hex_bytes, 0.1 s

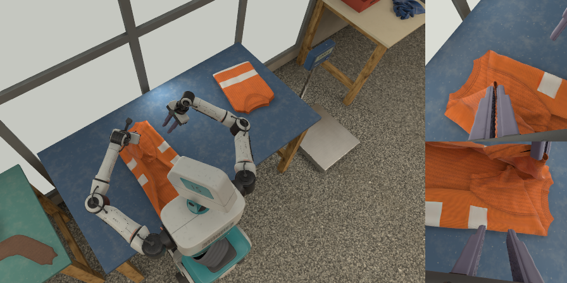R -207 1539 949, -46 88 -12, -60 -21 78, 36. L -374 1515 892, 7 82 57, 97 7 -22, 4. Base. Camera 1684, 2 87 49, 100 -3 0

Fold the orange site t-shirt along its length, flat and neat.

800800800800800800B7E8308298217DE7F3836F3C800800800
